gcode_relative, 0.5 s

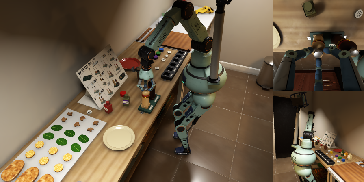R 376 367 169, 0 0 -100, -82 -58 0, 34, tips 0 -25 146, 21 13 146, -21 13 147. Base. Camera 377 1540 1088, 4 -78 -63, -100 -4 -1

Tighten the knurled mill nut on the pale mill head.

G91 G1 X-0.2 Y-0.1 Z0.8 A0.2 B0.0 C-0.4 S23.6
M100 (thumb) 0.0 3.5 0.1
M100 (index) -4.2 -2.3 0.1
M100 (middle) 4.4 -3.1 0.1
